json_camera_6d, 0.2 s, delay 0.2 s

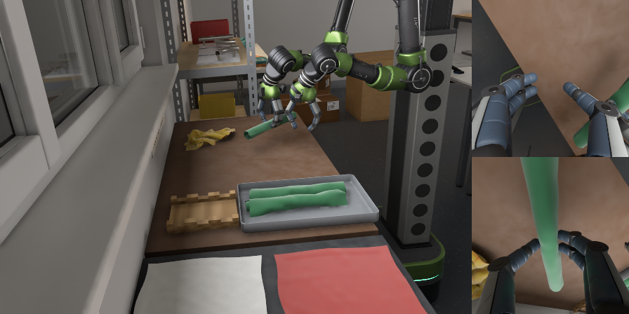R 128 -129 1529, 8 96 26, 69 13 -72, 25, tips 0 -24 146, 12 18 148, -12 19 148. L 230 -109 1413, 6 92 38, -90 -11 43, 40, tips 0 29 145, 12 -28 146, -12 -28 147. Base. Camera 1370, -7 -92 -39
{"right": {"position": [0.128, -0.129, 1.529], "rotation": [0.723, -0.235, 0.650, 0.686, 0.132, -0.716], "gripper": 0.025, "thumb": [0.000, -0.024, 0.146], "index": [0.012, 0.018, 0.148], "middle": [-0.012, 0.019, 0.148]}, "left": {"position": [0.230, -0.109, 1.413], "rotation": [-0.435, 0.369, -0.821, -0.898, -0.113, 0.426], "gripper": 0.040, "thumb": [0.000, 0.029, 0.145], "index": [0.012, -0.028, 0.146], "middle": [-0.012, -0.028, 0.147]}, "base": [0.000, 0.000, 0.000]}

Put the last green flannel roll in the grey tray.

{"right": {"position": [0.128, -0.129, 1.528], "rotation": [0.723, -0.235, 0.649, 0.686, 0.133, -0.715], "gripper": 0.011, "thumb": [0.000, -0.006, 0.140], "index": [0.012, 0.004, 0.143], "middle": [-0.012, 0.003, 0.143]}, "left": {"position": [0.230, -0.108, 1.413], "rotation": [-0.435, 0.370, -0.821, -0.898, -0.113, 0.425], "gripper": 0.040, "thumb": [0.000, 0.029, 0.145], "index": [0.012, -0.029, 0.146], "middle": [-0.012, -0.028, 0.147]}, "base": [0.000, 0.012, 0.000]}
